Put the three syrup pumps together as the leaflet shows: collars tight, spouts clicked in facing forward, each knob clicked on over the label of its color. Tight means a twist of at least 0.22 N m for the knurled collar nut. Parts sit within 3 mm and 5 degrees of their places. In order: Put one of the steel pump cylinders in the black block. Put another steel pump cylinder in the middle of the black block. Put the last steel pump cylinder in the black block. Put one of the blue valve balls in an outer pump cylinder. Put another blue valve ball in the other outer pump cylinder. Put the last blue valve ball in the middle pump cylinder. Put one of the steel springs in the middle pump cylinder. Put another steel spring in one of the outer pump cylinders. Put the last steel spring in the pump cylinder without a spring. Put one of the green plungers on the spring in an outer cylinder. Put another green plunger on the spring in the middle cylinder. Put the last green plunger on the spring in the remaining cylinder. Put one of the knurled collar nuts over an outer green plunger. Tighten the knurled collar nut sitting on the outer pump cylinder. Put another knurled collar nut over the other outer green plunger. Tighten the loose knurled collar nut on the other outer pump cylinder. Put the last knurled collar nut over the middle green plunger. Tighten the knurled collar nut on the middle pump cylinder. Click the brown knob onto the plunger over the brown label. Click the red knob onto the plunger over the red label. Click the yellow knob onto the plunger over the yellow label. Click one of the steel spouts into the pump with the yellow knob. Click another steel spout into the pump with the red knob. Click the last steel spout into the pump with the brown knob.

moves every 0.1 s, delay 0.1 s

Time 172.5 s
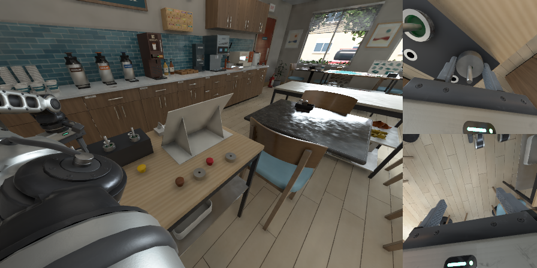C532 R594511228500600500433500574110e579479161 L377592353500600500452500412055e396511288 E548532

L500501500500556500500
L500501500500556500500
L500501500500556500500
L500501500500556500500
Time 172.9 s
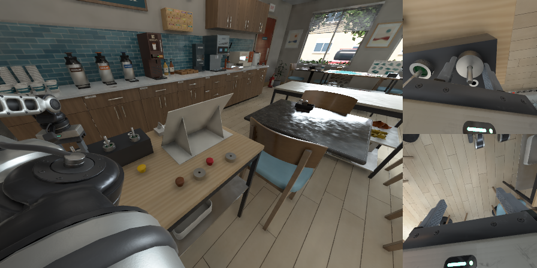C532 R594511228500600500433500574110e579479161 L377592353500600500403500477055e394515285 E548532

L500501500500557500500
L500501500499557500500
L500501500499556500500
L500501500500556500500
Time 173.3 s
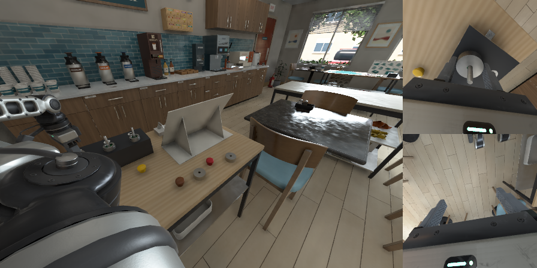C532 R594511228500600500433500574110e579479161 L377592353500600500418500557055e393519284 E548532

L500501500500557499500
L500501500500557499500
L500501500500556500500
L500501500500556500500
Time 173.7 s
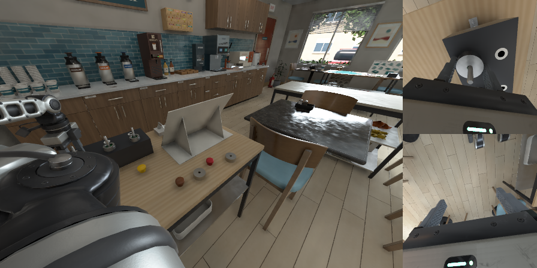C532 R594511228500600500433500574110e579479161 L377592353500600500488500599055e392523283 E548532

L500501500500556500500
L500501500500557500500
L500501500500544500500
L500501500500522500500
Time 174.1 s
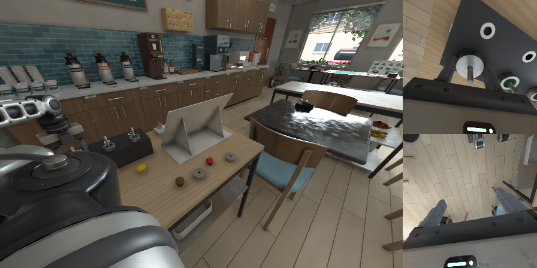C532 R594511228500600500433500574110e579479161 L377592353500600500565500576055e392525283 E548532

hold
hold
L500501500500500500510
L500501500500500500509
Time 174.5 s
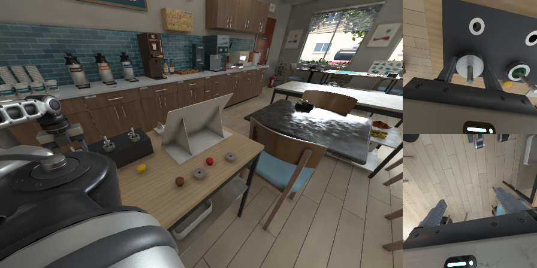C532 R594511228500600500433500574110e579479161 L377592353500600500579500562055e392526283 E548532

hold
L500500500
L500499500500496500500
L500500500500478500500
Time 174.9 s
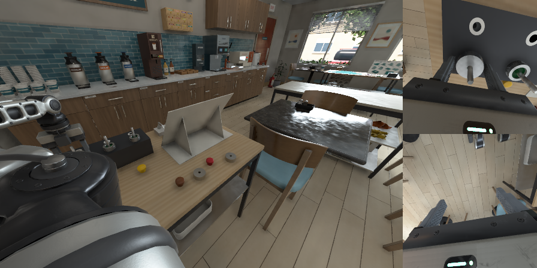C532 R594511228500600500433500574110e579479161 L377592352500600500579500562064e392526282 E548532

L500500500500458500500
L500500500500449500500
L500500500500447500500
L500500500500447500500
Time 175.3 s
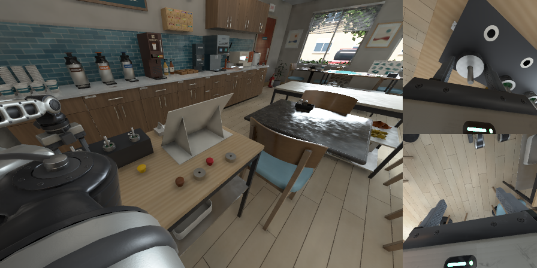C532 R594511228500600500433500574110e579479161 L377592352500600500538500592064e392524283 E548532

L500500500499447500500
L500500500499447500500
L500500500500446500500e502491503
L500500500500446500500
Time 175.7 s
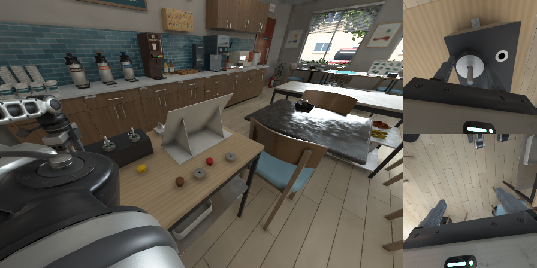C532 R594511228500600500433500574110e579479161 L377592352500600500462500592064e392522284 E548532

L500500500500447500500
L500500500500447500500
L500500500500451500500
L500500500500469500500
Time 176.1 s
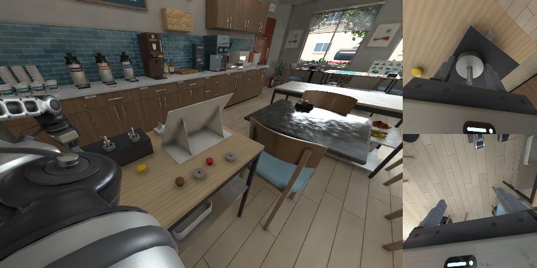C532 R594511228500600500433500574110e579479161 L377592352500600500411500546064e393518285 E548532

hold
L500500500500498500500
hold
hold
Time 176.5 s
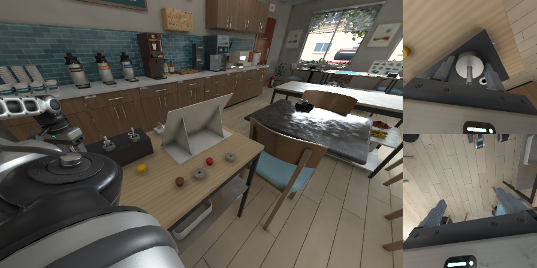C532 R594511228500600500433500574110e579479161 L377592352500600500401500510064e394517285 E548532

L500500500500501500480
hold
hold
hold
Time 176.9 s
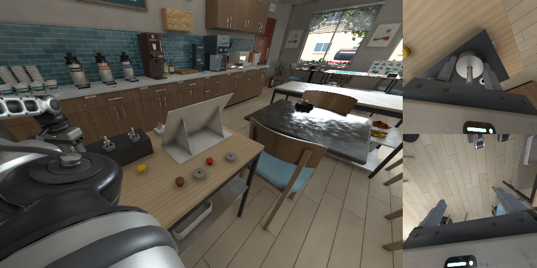C532 R594511228500600500433500574110e579479161 L377592352500600500401500511055e394517285 E548532

L500500500500503500500
L500500500500523500500
L500500500500544500500
L500500500500554500500
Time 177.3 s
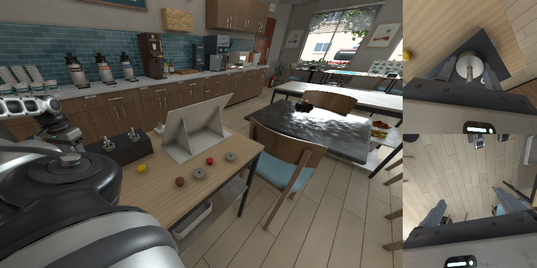C532 R594511228500600500433500574110e579479161 L377592352500600500403500524055e393518285 E548532

L500500500500556500500
L500500500500556500500
L500500500500556500500
L500500500500557500500
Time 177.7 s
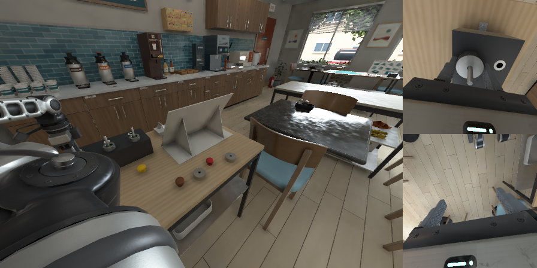C532 R594511228500600500433500574110e579479161 L377592352500600500451500587055e393521284 E548532

L500500500500553500500
L500500500500533500500
L500500500500513499500
hold
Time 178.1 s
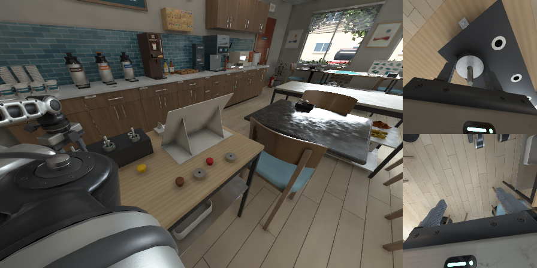C532 R594511228500600500433500574110e579479161 L377592353500600500517500599056e392524283 E548532

hold
L500500500500501501510
hold
L500500500500501500500
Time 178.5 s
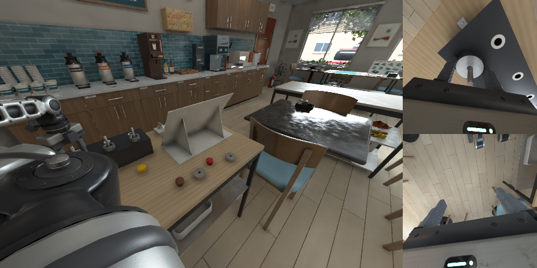C532 R594511228500600500433500574110e579479161 L377592353500600500519500598063e392524283 E548532

hold
L500499500
L500491500
L501483500
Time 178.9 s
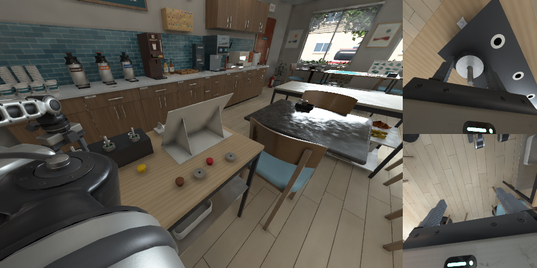C532 R594511228500600500433500574110e579479161 L377592353500600500520500598066e392524283 E548532

L506479499500496500500
L514479499500492500508
L527483500500484500500
L540489501500477500500
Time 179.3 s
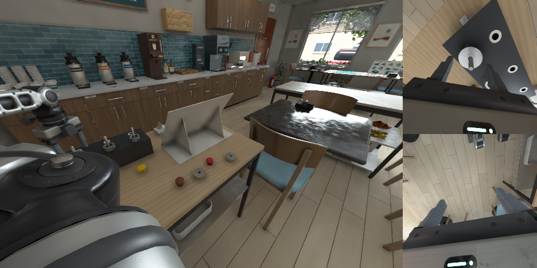C532 R594511228500600500433500574110e579479161 L378585352500600500516500599070e392520282 E548532

L550495501500470500500
L557500500500466500500
L560504500500464499500
L561507501500464499500
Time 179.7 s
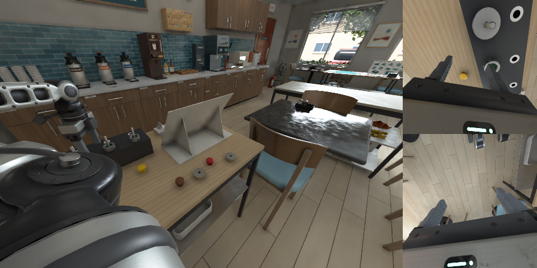C532 R594511228500600500433500574110e579479161 L397581353499600501479499598074e394515281 E548532

L561509501500464499500
L561511501500464499500
L560512500500464499500
L560513500500463500500
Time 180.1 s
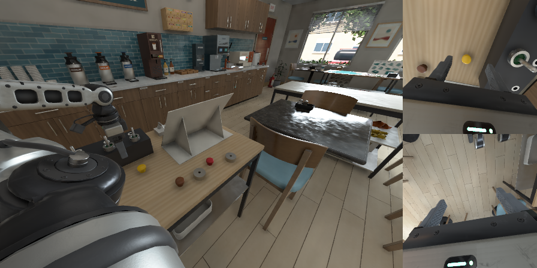C532 R594511228500600500433500574110e579479161 L423584353500600501433499574074e396511289 E548532

L560514501500463500500
L561516501500464499500
L561517501500464499500
L560517500500463499500
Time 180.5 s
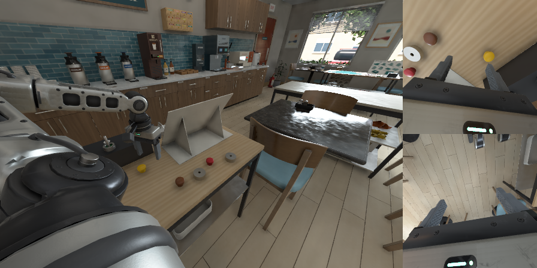C532 R594511228500600500433500574110e579479161 L452591353499600500403499523074e402514306 E548532

L560519500500463500500
L559521500500464500500
L556521501501466500500
L551521501501469499500
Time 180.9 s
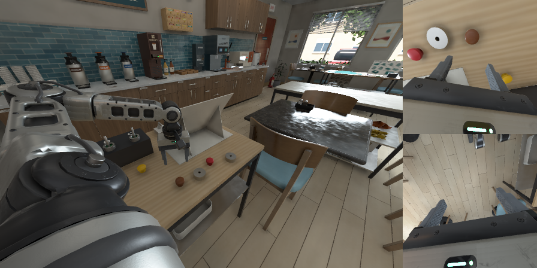C532 R594511228500600500433500574110e579479161 L475598353499600500403499477074e413529326 E548532

L541521500501475499500
L530520500500482500500
L517516500500489500500
L508512500
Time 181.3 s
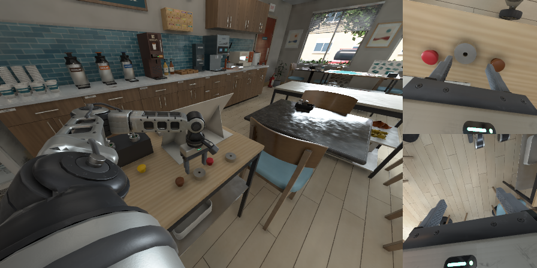C532 R594511228500600500433500574110e579479161 L495607353500600500420500440074e426545336 E548532

L502507500
hold
L500500500500500500500
L500500500
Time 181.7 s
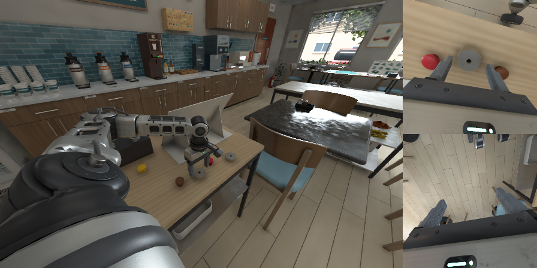C532 R594511228500600500433500574110e579479161 L498611353500600500425500434074e428547336 E548532

L500501500
L500506501
L501512502
L501515501
L500514500
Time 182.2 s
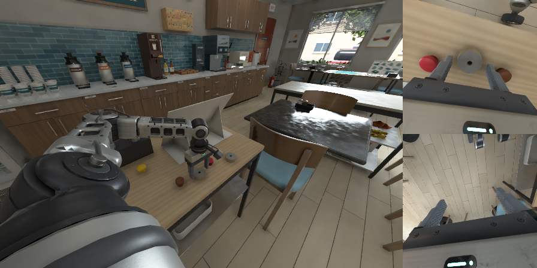C532 R594511228500600500433500574110e579479161 L498615354500600500425500434074e429548337 E548532

L499509500
L500505500
hold
hold
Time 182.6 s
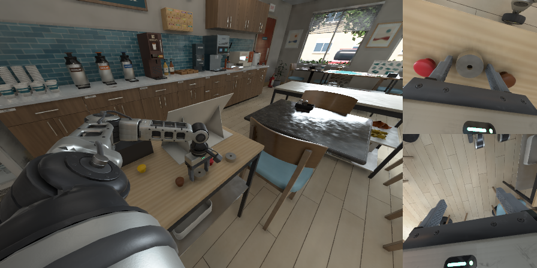C532 R594511228500600500433500574110e579479161 L498618354500600500425500434074e429549337 E548532

L500500500500500500471
hold
hold
hold
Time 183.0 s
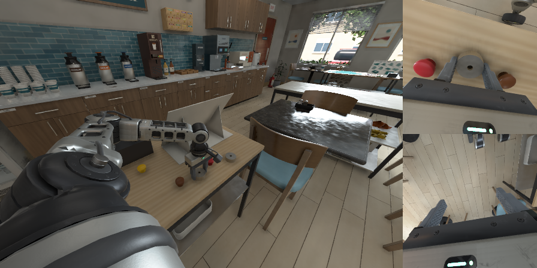C532 R594511228500600500433500574110e579479161 L498618354500600500425500434055e429549337 E548532

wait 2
L498492500
L494484499500499500500
L485475496
L475470494500498500500
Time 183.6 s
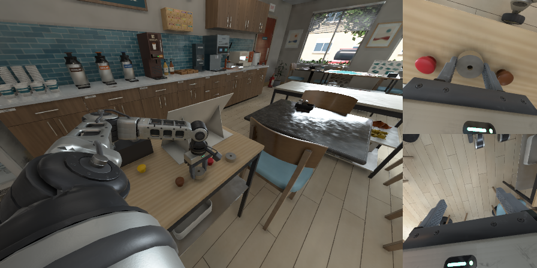C532 R594511228500600500433500574110e579479161 L497615354500600500425500434055e428547336 E548532

L466468493500497500500
L460469494500497500500
L456471496500497500500e468460470
L455471498499496500500e471463466
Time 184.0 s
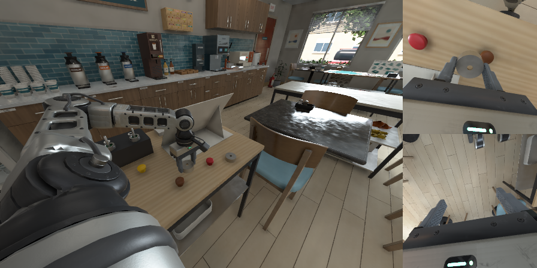C532 R594511228500600500433500574110e579479161 L486604351500600500427500432055e416533329 E548532

L455473501499496500500
L454474505500496500500
L454475509500496500500
L455475513500496501500
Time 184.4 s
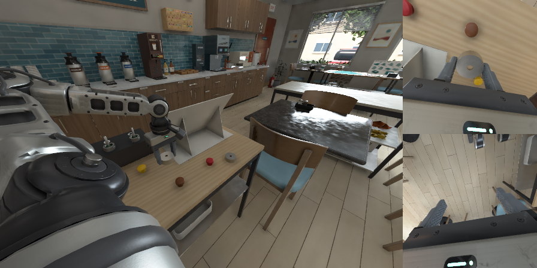C532 R594511228500600500433500574110e579479161 L464591351501600500431501427055e405518313 E548532

L456477518500496501500
L457478522500496500500
L458479526499496500500
L461481530500496501500
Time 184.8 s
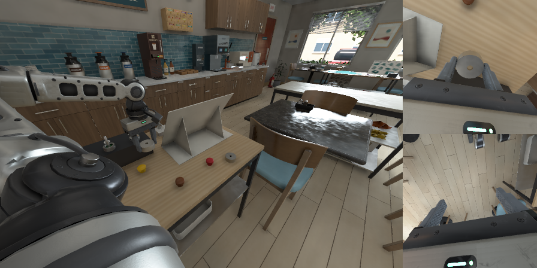C532 R594511228500600500433500574110e579479161 L445580359500600500436500423055e401512303 E548532

L464483534500496501500
L466485537500496501500
L469488538500496500500
L474492538501497500500
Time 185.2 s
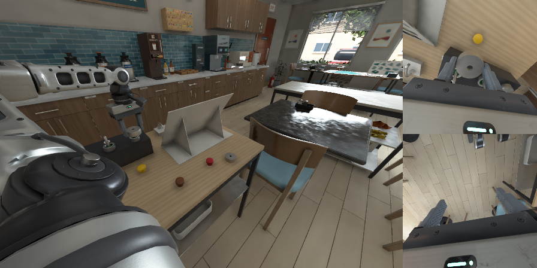C532 R594511228500600500433500574110e579479161 L430573371500600499440500420055e402513306 E548532

L480497533501497501500
L486502526
L492507515
L497509507
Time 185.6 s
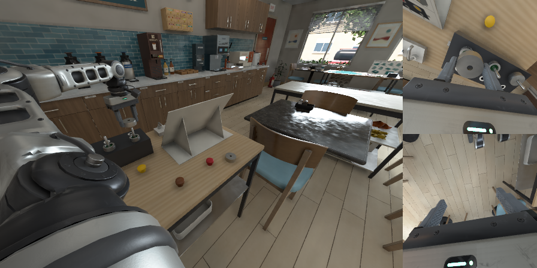C532 R594511228500600500433500574110e579479161 L419571386500600500444500417055e406518315 E548532

L499506502
L500502500500499500500
L500500500
hold
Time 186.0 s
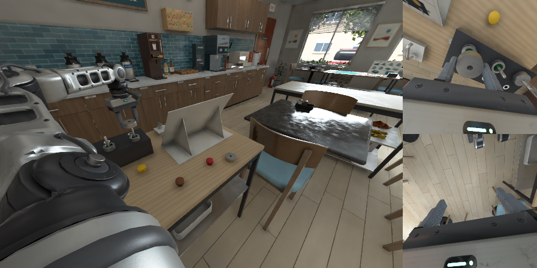C532 R594511228500600500433500574110e579479161 L418574388500600500444500417055e407519317 E548532

hold
L500503500
L500507501
L500509501
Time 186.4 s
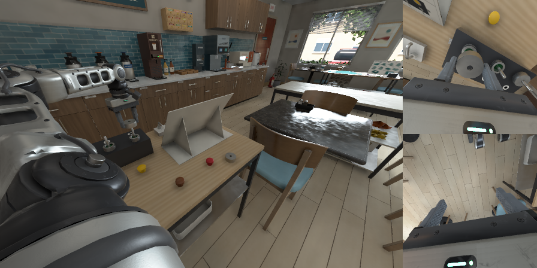C532 R594511228500600500433500574110e579479161 L418574388500600500445500417055e407519317 E548532

L500509501
L501512500
L501516500
L500520500
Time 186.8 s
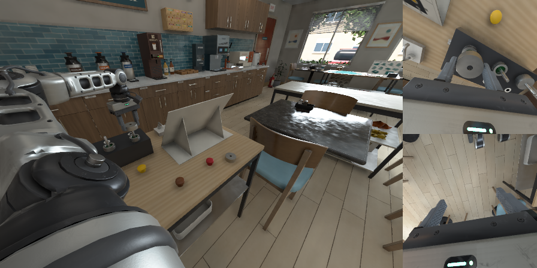C532 R594511228500600500433500574110e579479161 L418579389500600500445500417055e407520317 E548532

L500522500
L500519500
L500514500
L500510500
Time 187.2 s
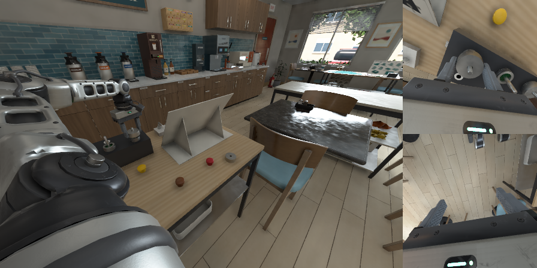C532 R594511228500600500433500574110e579479161 L418587389500600500445500417055e408521318 E548532

L500506500
L500503500
hold
hold
